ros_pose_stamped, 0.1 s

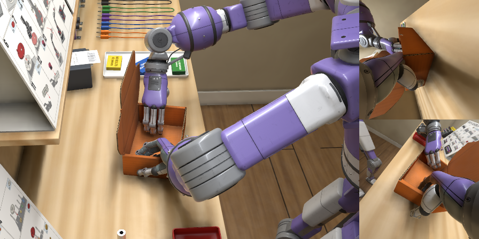R 486 -100 20, -1 -8 -100, -16 99 -7, 66, tips 15 6 125, 21 87 125, 4 88 125, -12 88 121. L 472 103 24, 77 13 -62, -15 99 2, 5, tips 15 -38 122, 21 -58 124, 4 -58 125, -13 -59 121. Base. Camera 176 978 909, 18 -76 -62, -97 -26 4
right_pose: {position: {x: 0.4859, y: -0.1004, z: 0.0202}, orientation: {x: 0.078, y: -0.996, z: 0.038, w: 0.010}}
right_gripper: {position: 0.0659}
right_thumb: {thumb_x: 0.0147, thumb_y: 0.0065, thumb_z: 0.1246}
right_index: {index_x: 0.0211, index_y: 0.0869, index_z: 0.1253}
right_middle: {middle_x: 0.0036, middle_y: 0.0879, middle_z: 0.1249}
right_ring: {ring_x: -0.0125, ring_y: 0.0875, ring_z: 0.1215}
left_pose: {position: {x: 0.4718, y: 0.1026, z: 0.0236}, orientation: {x: -0.065, y: 0.898, z: 0.043, w: 0.432}}
left_gripper: {position: 0.0054}
left_thumb: {thumb_x: 0.0153, thumb_y: -0.0378, thumb_z: 0.1225}
left_index: {index_x: 0.0211, index_y: -0.0582, index_z: 0.1244}
left_middle: {middle_x: 0.0038, middle_y: -0.0584, middle_z: 0.1247}
left_ring: {ring_x: -0.0126, ring_y: -0.0590, ring_z: 0.1212}
base: {forward: 0.0000, left: 0.0000, turn_left: 0.000}

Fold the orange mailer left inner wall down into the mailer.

right_pose: {position: {x: 0.4857, y: -0.1060, z: 0.0046}, orientation: {x: 0.075, y: -0.995, z: 0.062, w: 0.019}}
right_gripper: {position: 0.0688}
right_thumb: {thumb_x: 0.0147, thumb_y: 0.0066, thumb_z: 0.1246}
right_index: {index_x: 0.0211, index_y: 0.0864, index_z: 0.1253}
right_middle: {middle_x: 0.0017, middle_y: 0.0926, middle_z: 0.1280}
right_ring: {ring_x: -0.0125, ring_y: 0.0873, ring_z: 0.1215}
left_pose: {position: {x: 0.4731, y: 0.1078, z: 0.0067}, orientation: {x: -0.059, y: 0.897, z: 0.055, w: 0.435}}
left_gripper: {position: 0.0000}
left_thumb: {thumb_x: 0.0156, thumb_y: -0.0448, thumb_z: 0.1202}
left_index: {index_x: 0.0206, index_y: -0.0527, index_z: 0.1229}
left_middle: {middle_x: 0.0042, middle_y: -0.0549, middle_z: 0.1233}
left_ring: {ring_x: -0.0126, ring_y: -0.0587, ring_z: 0.1212}
